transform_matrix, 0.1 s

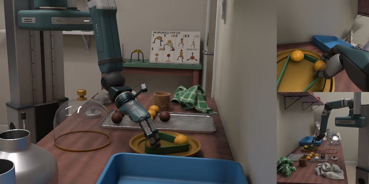R 700 -57 54, 36 24 -90, 85 -49 20, 42, tips 15 18 125, 21 75 125, 4 76 125. Camera 1352 -769 419, -69 69 -22, 70 71 1
matrix: 0.395 0.847 0.355 0.700 0.839 -0.490 0.236 -0.057 0.374 0.205 -0.905 0.054; gripper: 0.042; thumb: 0.015 0.018 0.125; index: 0.021 0.075 0.125; middle: 0.004 0.076 0.125

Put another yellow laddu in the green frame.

matrix: 0.396 0.847 0.355 0.697 0.839 -0.491 0.235 -0.054 0.373 0.205 -0.905 0.075; gripper: 0.052; thumb: 0.015 0.013 0.125; index: 0.021 0.081 0.126; middle: 0.004 0.080 0.125
